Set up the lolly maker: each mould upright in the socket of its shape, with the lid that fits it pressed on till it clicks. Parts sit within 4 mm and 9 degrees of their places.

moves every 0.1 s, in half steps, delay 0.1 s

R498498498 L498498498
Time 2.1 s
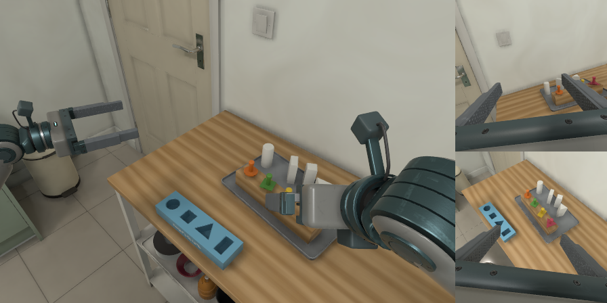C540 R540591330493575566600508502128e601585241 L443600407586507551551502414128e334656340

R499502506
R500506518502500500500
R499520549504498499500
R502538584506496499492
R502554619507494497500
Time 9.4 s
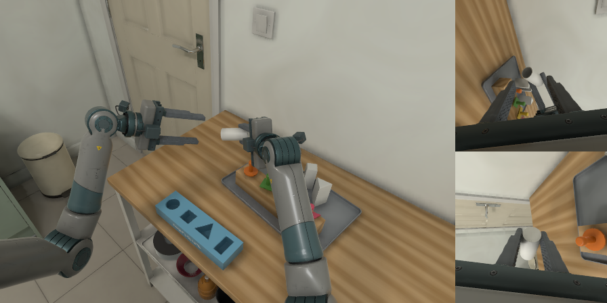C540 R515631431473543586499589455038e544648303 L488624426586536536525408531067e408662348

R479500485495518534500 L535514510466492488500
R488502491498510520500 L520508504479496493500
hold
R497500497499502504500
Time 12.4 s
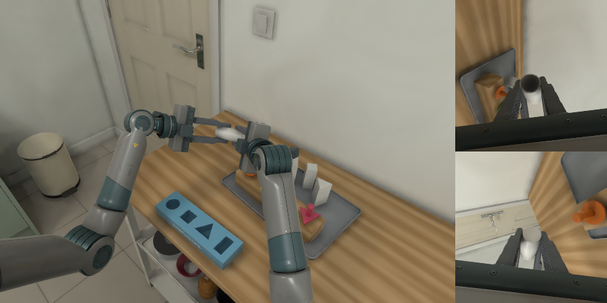C540 R513632430474541587481587454038e538653302 L506631432587536534518413546038e420658347

hold
hold
hold
R505496495 L498498500
R515496489 L496498501
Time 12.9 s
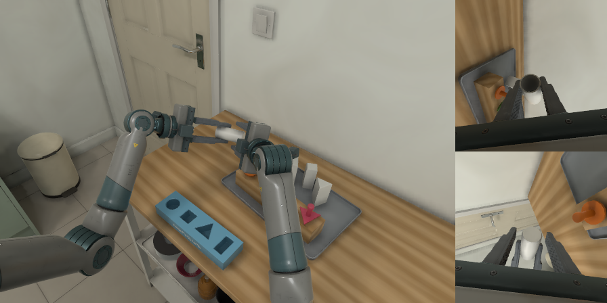C540 R513632430474541587481587454063e538653302 L506631432587536534519413546038e420658347

R534494477499498494500 L490498498502502500500
R558494462499494485500 L481498492509506506500
R579494450500488471500 L470500479520512513500
R591498442500480455500 L461502463532522521500
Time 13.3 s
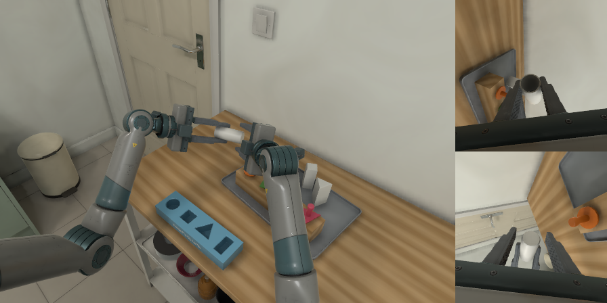C540 R519631426474542587486587453063e545652298 L504631432587537533521412543038e417658348

R593504439501474441500 L454504449543530528500e435512516
R591506438501472433500 L448506439550536532500e424512518
R591508440499470430497 L445510435554540534500e418510519
R591510440499470428500 L443510432556542535500
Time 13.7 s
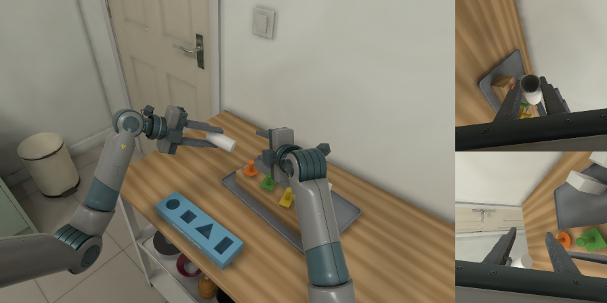C540 R534632417477549584519587454061e561645290 L497632424586543529539410518038e406661350

R591512440499468428500 L445512433557542537500
R593514441499468428500 L443514432557542537500
R594514443499468428500 L443516432557542537500
R594518443498470428500 L443516434557542537500
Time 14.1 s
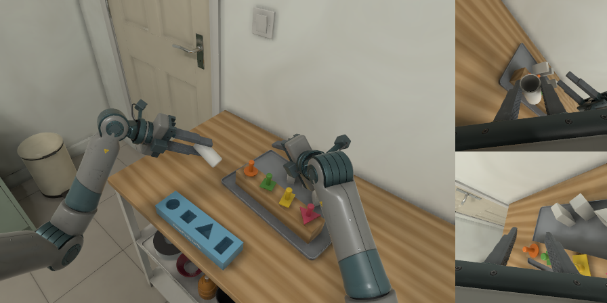C540 R548634408485557581558571461060e574636280 L488634414582551526556420480038e392661353

R594520445498470428497 L443518434557542537500
R593524449499470428500 L444520437557542537500
R594528455499468428500e549456435 L444524437555542537500e420488509
R590538463499468428500 L446528439555542537500
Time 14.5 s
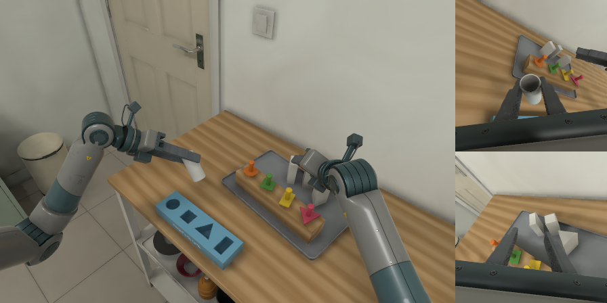C540 R563638400495562579587542473057e583630269 L480637404576559526562444445038e378659356

R580542473498472434500 L447534441555542537500
R561542485500476443500 L450540448555542537500
R542534495499482457500 L457542456552538534500
R523524499500490473500 L467542466545532528500
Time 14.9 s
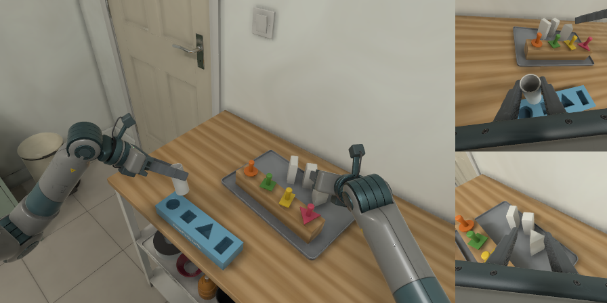C540 R576645396505562578599509487057e587626262 L472643395570566529554478419038e366657356

R510512500499494485500 L477534476533524519500
L487522487520516513500
R500500500 L491512494
L497504497
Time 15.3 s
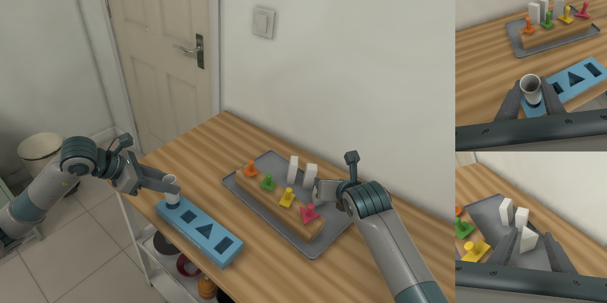C540 R578647396507562578600500491057e587626262 L468648392566568532545499411038e360656355

hold
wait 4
R496498499
hold
hold
